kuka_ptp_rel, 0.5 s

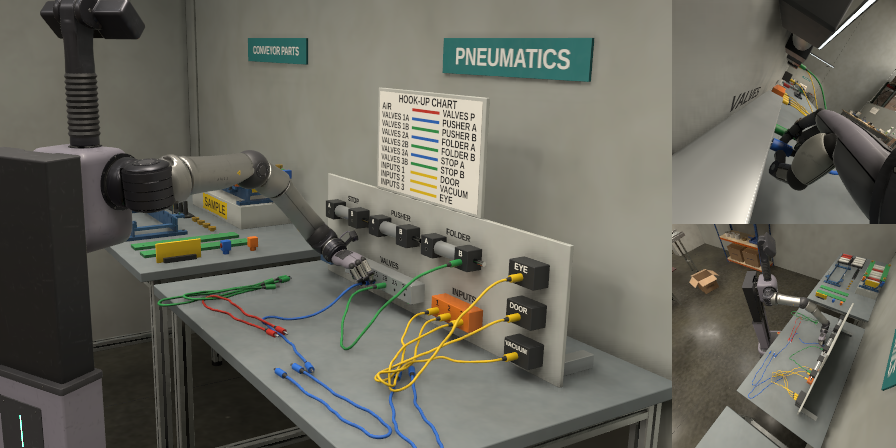R joints 96 10 -4 53 114 74 -19, 533 -437 903, 10 -56 -82, -58 -71 40, 2, tips 12 28 90, 15 47 92, 5 38 52, -9 36 47. Torso joints 825. Base. Camera -1099 -1292 1488, 84 49 -23, 51 -86 1

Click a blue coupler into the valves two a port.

PTP_REL {A1 -4.02, A2 -0.25, A3 0.42, A4 -7.32, A5 -0.24, A6 0.84, A7 -1.47}
GRIP(0.1)
